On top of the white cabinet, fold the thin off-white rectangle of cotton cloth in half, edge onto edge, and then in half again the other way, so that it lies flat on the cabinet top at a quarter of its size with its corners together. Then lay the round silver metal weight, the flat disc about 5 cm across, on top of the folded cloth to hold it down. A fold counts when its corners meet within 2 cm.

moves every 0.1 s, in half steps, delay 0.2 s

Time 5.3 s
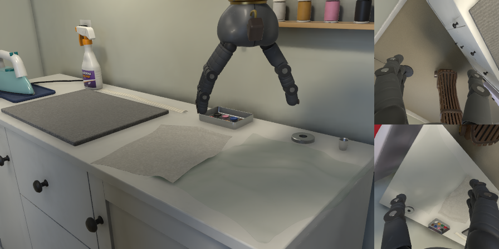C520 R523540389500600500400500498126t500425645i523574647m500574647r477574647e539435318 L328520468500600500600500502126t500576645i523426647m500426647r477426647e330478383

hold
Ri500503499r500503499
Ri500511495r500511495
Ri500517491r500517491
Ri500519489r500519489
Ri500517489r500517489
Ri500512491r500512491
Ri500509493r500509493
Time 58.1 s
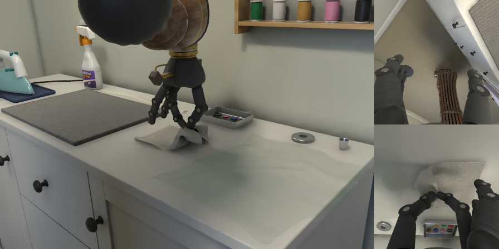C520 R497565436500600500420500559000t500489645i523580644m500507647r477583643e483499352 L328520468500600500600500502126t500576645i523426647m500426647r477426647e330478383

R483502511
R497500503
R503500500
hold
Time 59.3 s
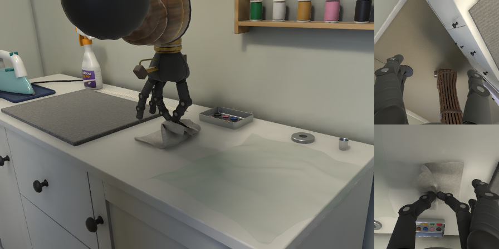C520 R490564442500600500420500560000t500489645i523577645m500507647r477577645e478498358 L328520468500600500600500502126t500576645i523426647m500426647r477426647e330478383

R478518518
R483520511
R490510507 L499500499
R497502503
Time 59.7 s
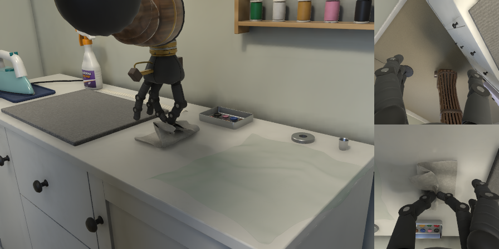C520 R487567446500600500422500562000t500489645i523577645m500507647r477577645e474497362 L328520468500600500600500502126t500576645i523426647m500426647r477426647e330478383

hold
hold
hold
L501498499
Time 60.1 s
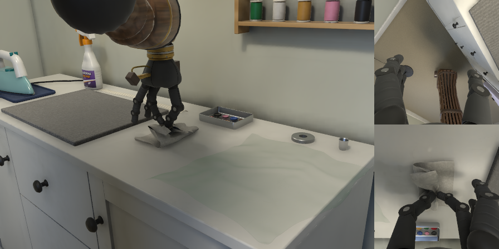C520 R486568446500600500422500562000t500489645i523577645m500507647r477577645e473497362 L328520468500600500600500502126t500576645i523426647m500426647r477426647e330478383

R497500500 L497500500
hold
R500500500
hold
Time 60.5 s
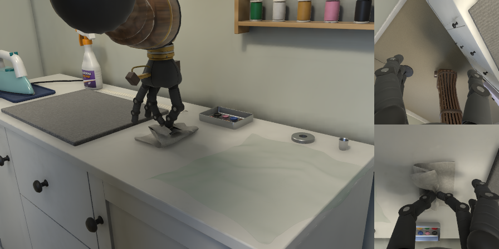C520 R486568446500600500422500562000t500489645i523577645m500507647r477577645e473497362 L328520468500600500600500502126t500576645i523426647m500426647r477426647e330478383

hold
hold
Rt500505498i500503499m500491496r500503499
Rt500493500i500512494m500505499r500511494
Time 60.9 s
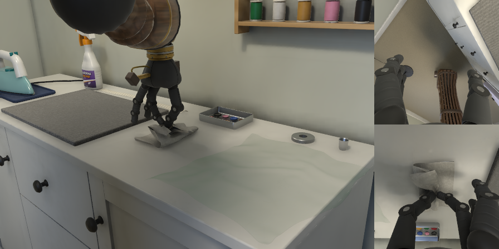C520 R486568446500600500422500562000t500489645i523577645m500507647r477577645e473497362 L328520468500600500600500502126t500576645i523426647m500426647r477426647e330478383

Rt500481500i500517490m500521500r500516491 L501498499
R502498496t500477500i500516490m500526500r500518489
R503498497i500513491r500516489 L504498499
Rt500488499i500511492r500511492
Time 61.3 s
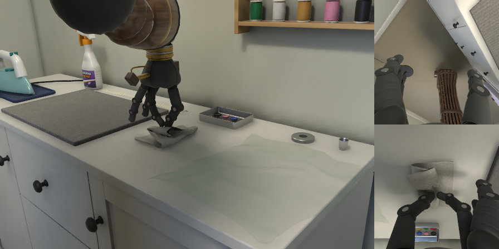C520 R485568446500600500422500562008t500485645i523587641m500511646r477586641e473497362 L328520468500600500600500502126t500576645i523426647m500426647r477426647e330478383

L501500501
hold
Rt500499500i500502498
hold
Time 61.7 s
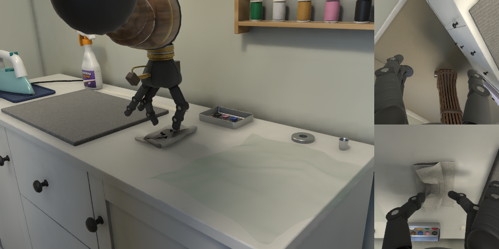C520 R486568446500600500422500562048t500466645i523601631m500532647r477602630e473497362 L328520468500600500600500502126t500576645i523426647m500426647r477426647e330478383

Rr500502498
R499500501
hold
hold
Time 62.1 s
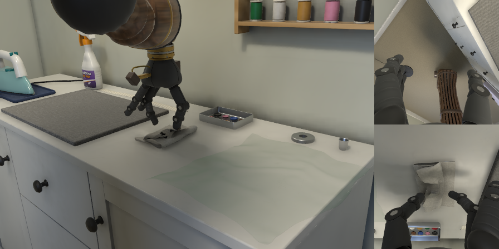C520 R486568446500600500422500562049t500465645i523601631m500533647r477601631e473497362 L328520468500600500600500502126t500576645i523426647m500426647r477426647e330478383

hold
hold
hold
R500498497 L500498497
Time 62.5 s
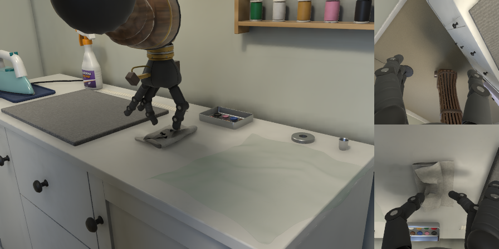C520 R486568446500600500422500562049t500465645i523601631m500533647r477601631e473497362 L328520468500600500600500502126t500576645i523426647m500426647r477426647e330478383

L499498499
R499498499 L497500500
L496500501
hold
